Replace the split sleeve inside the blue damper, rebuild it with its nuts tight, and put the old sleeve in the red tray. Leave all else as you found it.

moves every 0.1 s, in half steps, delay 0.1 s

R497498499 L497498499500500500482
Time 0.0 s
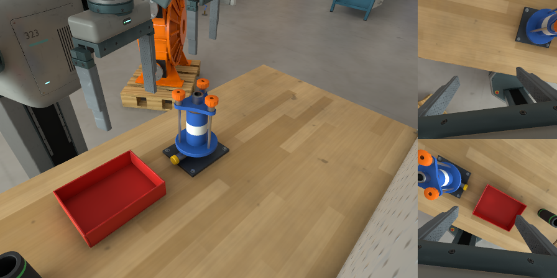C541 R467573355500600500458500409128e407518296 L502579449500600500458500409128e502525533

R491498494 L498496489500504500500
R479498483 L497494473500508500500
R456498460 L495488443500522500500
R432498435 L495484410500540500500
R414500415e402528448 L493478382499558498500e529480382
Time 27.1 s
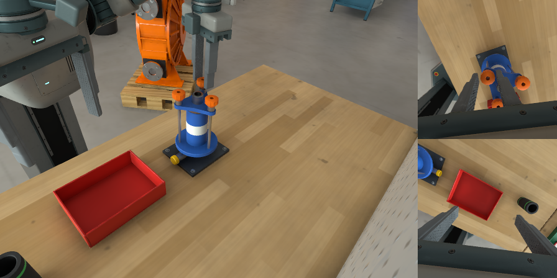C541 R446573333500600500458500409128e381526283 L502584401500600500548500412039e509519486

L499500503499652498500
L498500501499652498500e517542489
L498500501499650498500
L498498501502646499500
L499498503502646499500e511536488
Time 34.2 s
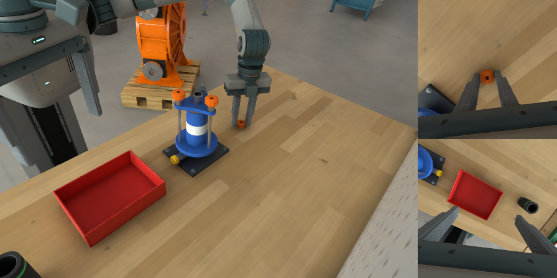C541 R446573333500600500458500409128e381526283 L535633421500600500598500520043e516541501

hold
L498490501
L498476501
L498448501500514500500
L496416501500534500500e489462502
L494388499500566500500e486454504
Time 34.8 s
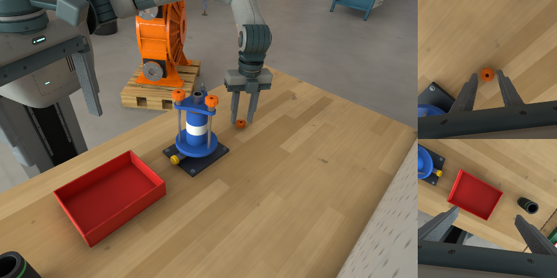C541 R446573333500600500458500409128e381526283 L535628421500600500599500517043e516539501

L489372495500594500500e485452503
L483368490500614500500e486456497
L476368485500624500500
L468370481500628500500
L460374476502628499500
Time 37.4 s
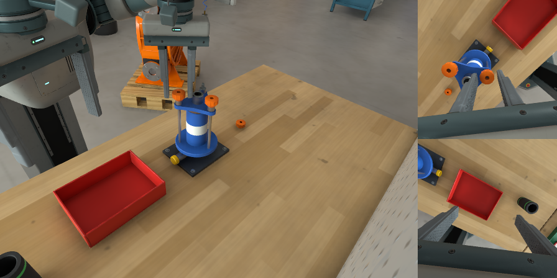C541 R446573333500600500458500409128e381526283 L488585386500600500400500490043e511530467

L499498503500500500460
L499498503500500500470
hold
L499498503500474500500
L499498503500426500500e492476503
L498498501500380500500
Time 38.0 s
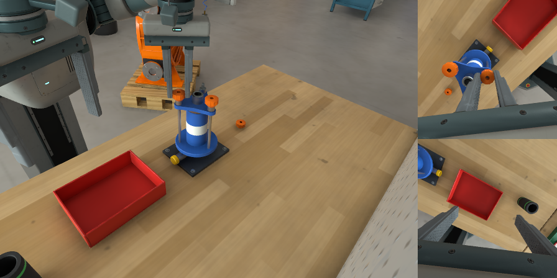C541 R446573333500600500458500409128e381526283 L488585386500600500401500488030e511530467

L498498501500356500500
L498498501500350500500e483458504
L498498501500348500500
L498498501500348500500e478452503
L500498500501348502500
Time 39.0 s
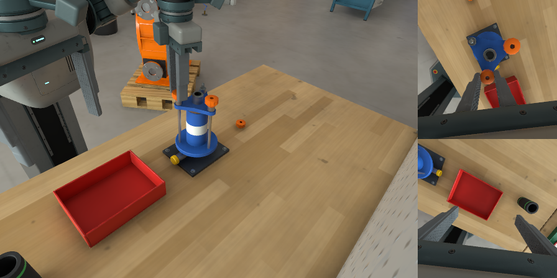C541 R445573333500600500458500409128e381526283 L488585386500600500560500420030e503511470

L501498502500348500500e459444493
L501498502500348500500
L499498503500348500500e454444490
L499498503501348502500
L499500503501348502500e446442484
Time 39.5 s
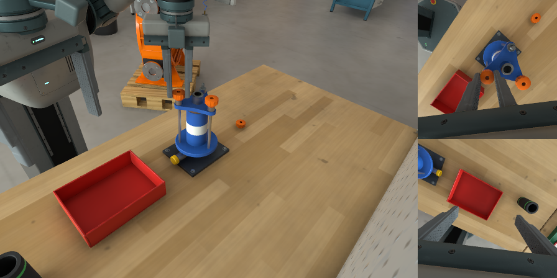C541 R445573333500600500458500409128e381526283 L488585386500600500598500519030e494499469

L499500503501348502500
L498500504500348500500
L498500504500348500500
L498500504500348500500e427450470
L498500504500366500500e441462472
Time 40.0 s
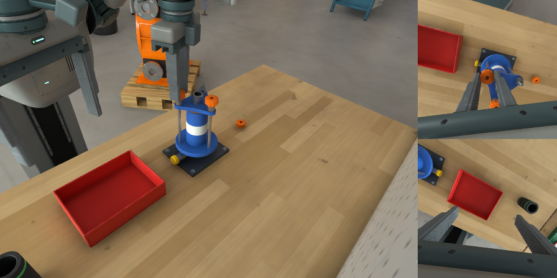C541 R446573333500600500458500409128e381526283 L488585386500600500526500597030e482487466

L498500504500396500500e473484485
L498500504502436499510e503504493
L498500504500468500500
hold
L499496503500498500500
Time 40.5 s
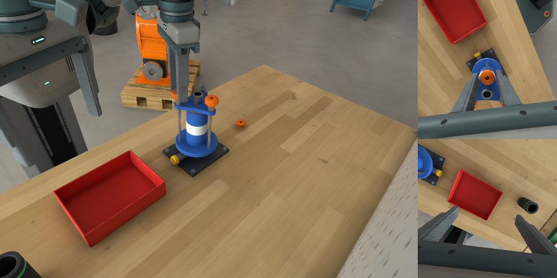C541 R446573333500600500458500409128e381526283 L488585386500600500457500590040e475482463

L498496504500528500500
L499498503500576500500
L499498503500620500500
L501500502500644500500
L501498502500650500500e566558516
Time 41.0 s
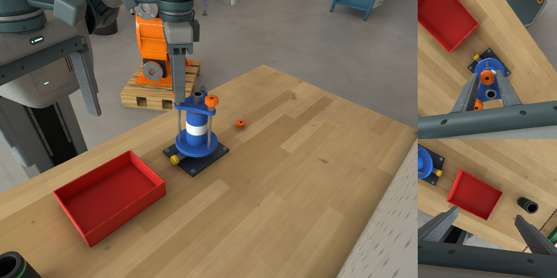C541 R445573333500600500458500409128e381526283 L488585386500600500489500599040e481486466

L498498501500650500500
L497498502500650500500
L497498502500652500500e554562509
L499500503498652501500
L501498504498652501500
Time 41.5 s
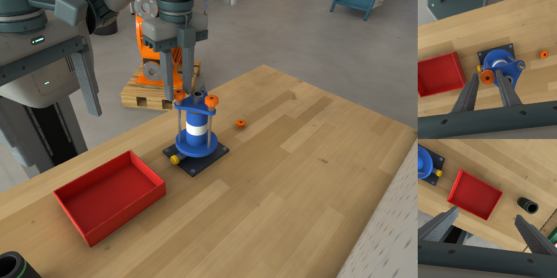C541 R445573333500600500458500409128e381526283 L488585386500600501584500555040e494498469

L501500504500652500500e543560503
L499498503499652498500
L499498503500652500500
L498498501500652500500e533556495
L499500503500652500500
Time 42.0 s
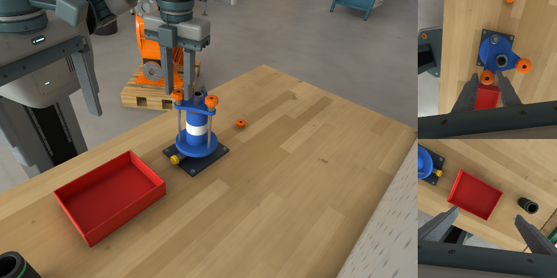C541 R446573333500600500458500409128e381526283 L488585386500600500586500448040e502511470

L499500503500652500500e524548493
L498500504500652500500
L499498503500652500500
L498498504500652500500e519548489
L499498503499652498500
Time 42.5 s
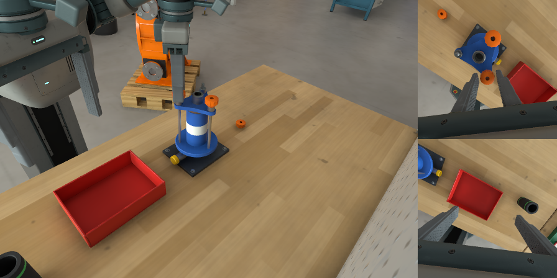C541 R446573333500600500458500409128e381526283 L488585386500600500491500400040e508521469

L499498503499652498500
L499498503499652498500e514544488
L499500503500634500500
L499500503502602499500
L498500504502564499460
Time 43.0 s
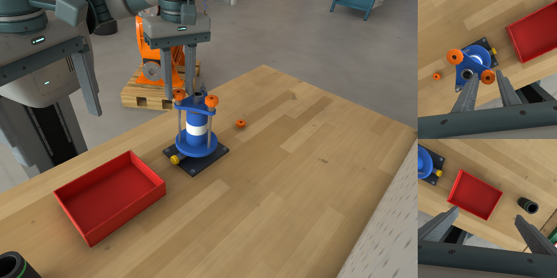C541 R446573333500600500458500409128e381526283 L488585386500600500407500463040e511531467

hold
hold
hold
L501498504500476500500
L499498503500430500500e494480506
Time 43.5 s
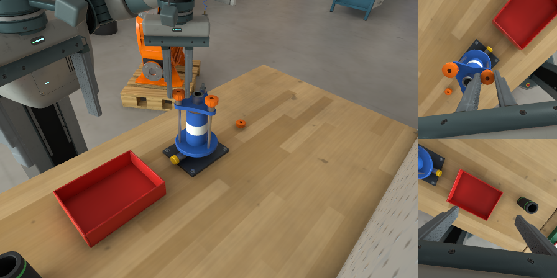C541 R446573333500600500458500409128e381526283 L488585386500600500401500490030e512533466

L499496503500388500500
L499496503500364500500
L499496503500356500500e487460509
L499496503500356500500
L499496503500356500500
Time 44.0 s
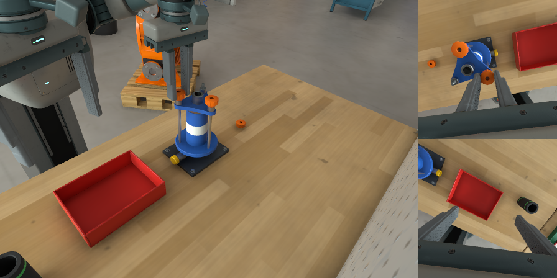C541 R446573333500600500458500409128e381526283 L488585386500600500432500426030e510527468

L499496503500356500500e483458507
L499496503500356500500
L499496503500356500500
L499496503500356500500e476454504
L499496503500356500500
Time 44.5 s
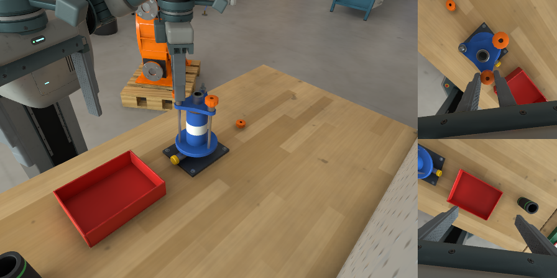C541 R446573333500600500458500409128e381526283 L488585386500600500531500405030e506518469

L499498503500354500500
L499498503501354502500e470450498
L499498503501356502500
L499498503501356502500
L499498503500356500500e462450494
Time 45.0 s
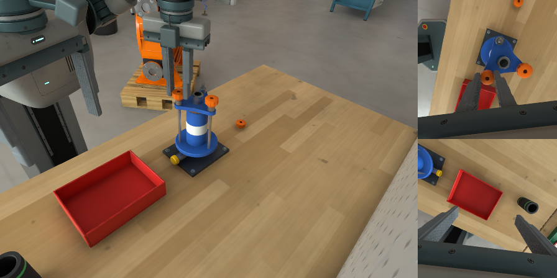C541 R446573333500600500458500409128e381526283 L488585386500600500598500481030e500507470

L499498503500356500500
L499498503500356500500e453446488
L499498503500356500500
L499498503500356500500
L499498503500356500500e443448480
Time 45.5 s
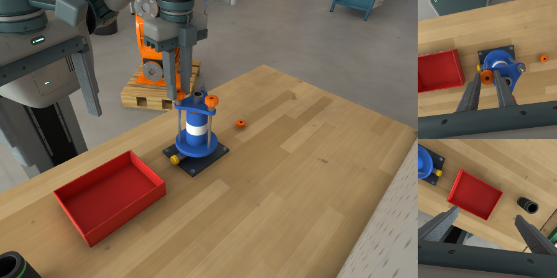C541 R446573333500600500458500409128e381526283 L488585386500600500565500576029e491495469

L499498503500356500500
L499498503500356500500
L499498503500356500500
L499498503502356499500e424454462
L499498503502382499500
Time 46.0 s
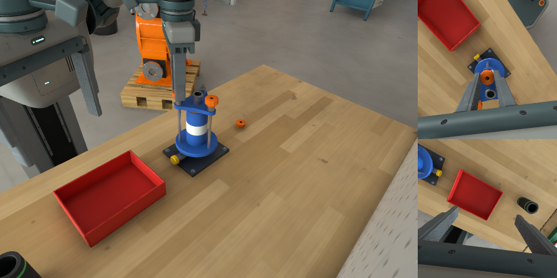C541 R446573333500600500458500409128e381526283 L488585386500600500465500594029e478484465

L499498503502426499500
hold
hold
hold
hold
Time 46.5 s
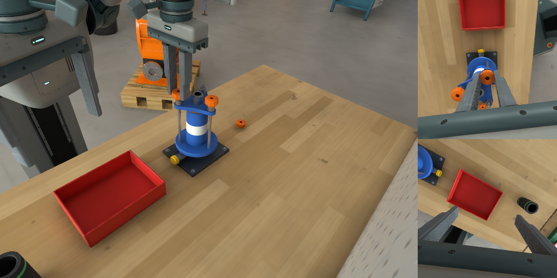C541 R446573333500600500458500409128e381526283 L488585386500600500422500563029e469479461

L499498503500500500510
hold
hold
hold
L498498504500528500500e536520510
L498498504500574500500
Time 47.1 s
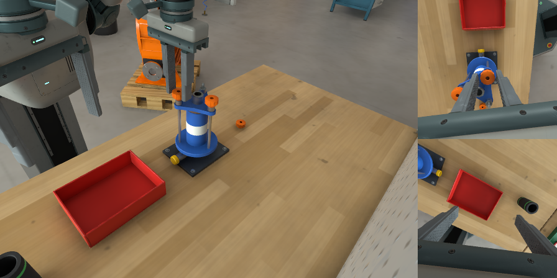C541 R446573333500600500458500409128e381526283 L488585386500600500422500563039e469479461

L499498503500618500500
L502498503500642500500
L501498502500650500500
L499498503500652500500
L498498504498652501500
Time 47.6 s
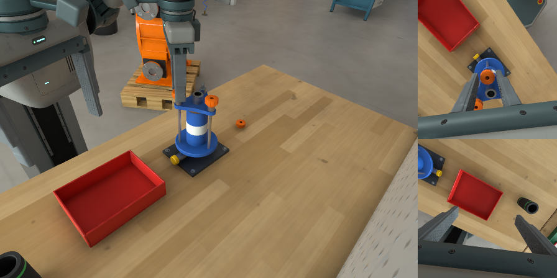C541 R446573333500600500458500409128e381526283 L488585386500600501488499599039e483488466

L498498504498652501500
L499498503498652501500e554562509
L499500503499652498500
L499498503499652498500
L498498504499652498500
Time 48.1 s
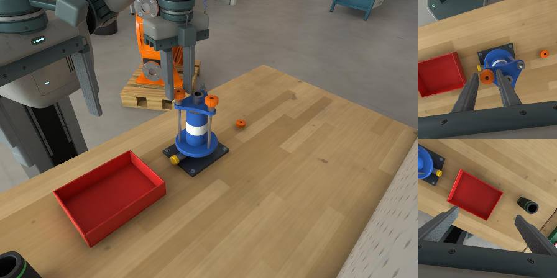C541 R446573333500600500458500409128e381526283 L488585386500600500584500554039e496501470

L499498503500652500500e538558499
L499500503500652500500
L499500503500652500500
L499500503500650500500e529554493
L499498503500646500500e522542493
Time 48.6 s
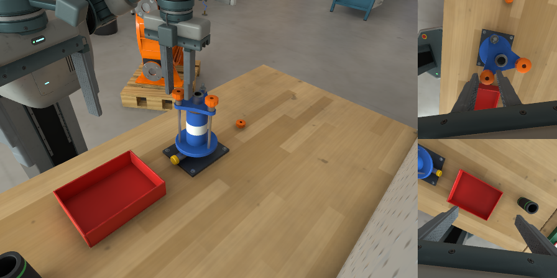C541 R446573333500600500458500409128e381526283 L488585386500600500585500448039e504513470

L499498503500638500500e514530493
L499498503500634500500
L498498504500638500500
L498498504500644500500e517544489
L499500503499650498500
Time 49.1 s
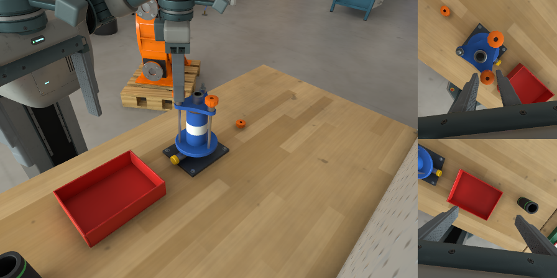C541 R445573333500600500458500409128e381526283 L488585386500600500499500400039e508521469

L499500503499644498500
L499498503499616498500
L498498504502580499461e506520491
L499498503502542499500
L499498503502518499500
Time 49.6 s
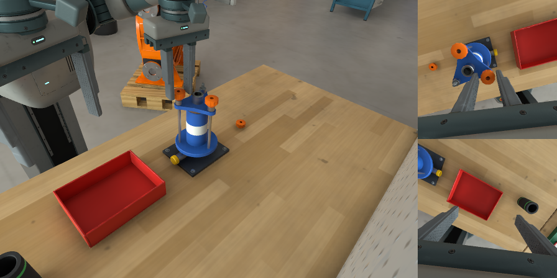C541 R446573333500600500458500409128e381526283 L488585386500600500419499442030e511529467

hold
L499498503500490500500
L499498503500446500500
L499498503500398500500
L499498503500364500500e486462507
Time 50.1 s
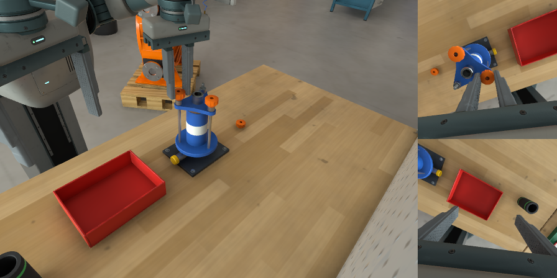C541 R446573333500600500458500409128e381526283 L488585386500600500419500442029e511529467

L499498503500352500500
L499498503500348500500
L499498503500348500500e480454506
L499498503500348500500
L499498503500348500500
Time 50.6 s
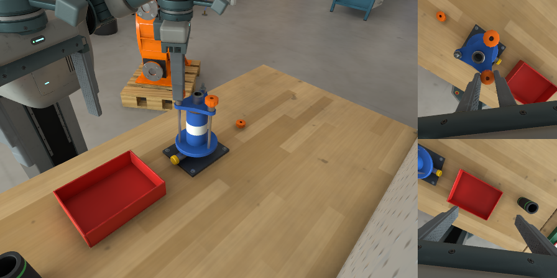C541 R446573333500600500458500409128e381526283 L488585386500600500510500400029e507520469

L499498503500346500500e473450503
L499498503500346500500
L499498503500348500500
L498498501500348500500e467448498
L498498501500348500500
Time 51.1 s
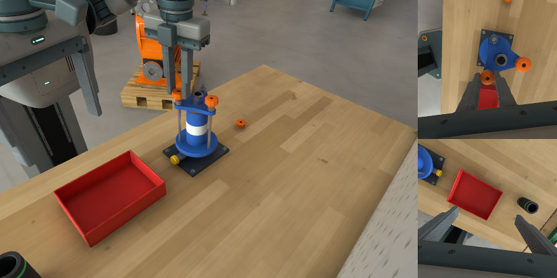C541 R445573333500600500458500409128e381526283 L488585386500600500594500466029e502509470

L498498501500348500500e457444493
L498498501500348500500
L499498503498348501500e450444490
L499500503500348500500
L499500503500348500500
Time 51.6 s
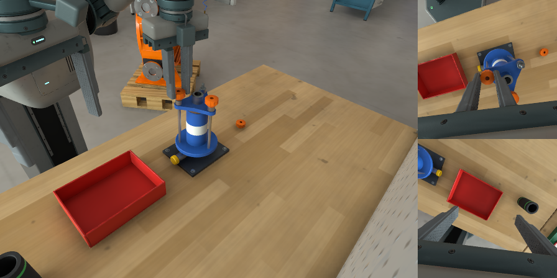C541 R446573333500600500458500409128e381526283 L488584386500600500572500569029e492497469

L499500503500348500500e439446478
L499500503500348500500
L499500503500348500500
L499500503500356500500
L499500503500384500500e459476479
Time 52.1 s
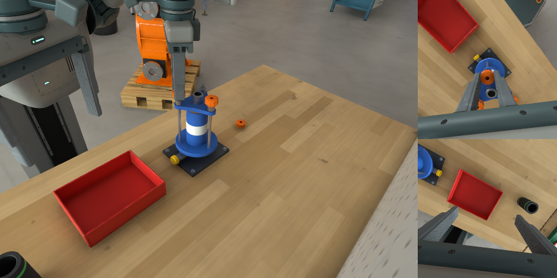C541 R446573333500600500458500409128e381526283 L488584386500600500469500595029e479485465

L499500503502420499510e491496489
L499500503502456499500
hold
hold
L498496504500512500500
